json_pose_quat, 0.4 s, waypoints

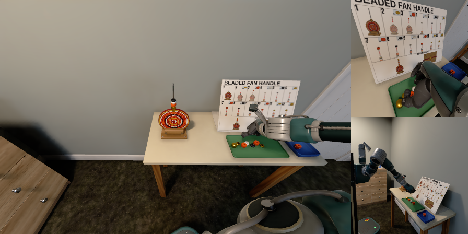R 339 -524 96, 40 15 -91, 31 -95 -2, 22, tips 17 21 107, 17 73 108, 7 44 74, -10 41 66, -22 39 60. Base. Head -25 42. Camera 126 -41 555, 67 -31 -67, -42 -91 0
{"arm": {"position": [0.339, -0.524, 0.096], "rotation": [0.042, -0.964, -0.150, -0.213], "gripper": 0.022, "thumb": [0.017, 0.021, 0.107], "index": [0.017, 0.073, 0.108], "middle": [0.007, 0.044, 0.074], "ring": [-0.010, 0.041, 0.066], "little": [-0.022, 0.039, 0.060]}, "base": [0.000, 0.000, 0.000], "head": [-0.437, 0.732]}

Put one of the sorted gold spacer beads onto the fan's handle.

{"arm": {"position": [0.273, -0.611, 0.034], "rotation": [0.011, -0.976, -0.014, -0.215], "thumb": [0.016, 0.021, 0.107], "ring": [-0.010, 0.041, 0.065], "little": [-0.021, 0.039, 0.060]}, "head": [-0.435, 0.733]}
